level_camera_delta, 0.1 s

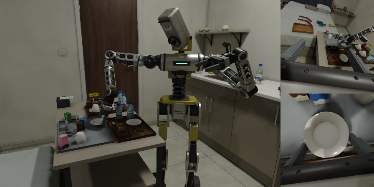R -278 541 1269, -37 91 -16, -39 0 92, 107. L 325 141 1028, -95 29 -11, -14 -7 99, 110. Base. Camera 587, 0 26 96, 100 1 0

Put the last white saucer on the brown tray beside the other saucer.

R519464494500485500497 L500500500 B500500500
